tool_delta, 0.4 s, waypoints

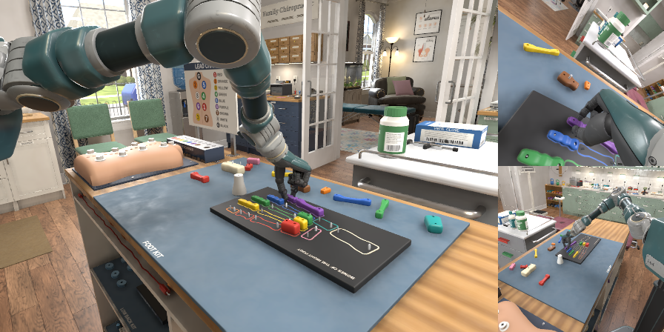R 98 321 758, 0 100 1, 84 0 54, 4, tips 16 32 125, 16 57 126, 7 45 63, -10 43 56, -22 41 51. Base. Camera 362, -1 30 95, 100 4 0

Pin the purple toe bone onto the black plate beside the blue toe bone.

R503504485500501498505t500496500i499504500m500500500r500500500l500500500 B500500500
